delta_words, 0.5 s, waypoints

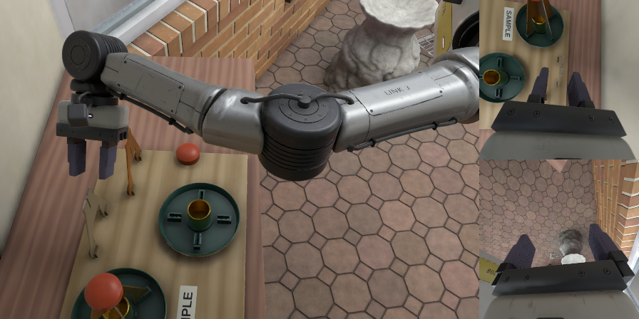R 131 459 887, -3 100 -2, -73 -1 68, 94. L -214 551 370, -8 72 -69, -99 0 11, 36. Base. Camera 1496, 3 81 58, 100 -4 0

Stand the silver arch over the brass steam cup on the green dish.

R right 0 L left 14 down 3 away 2 ccw 5 B500500500
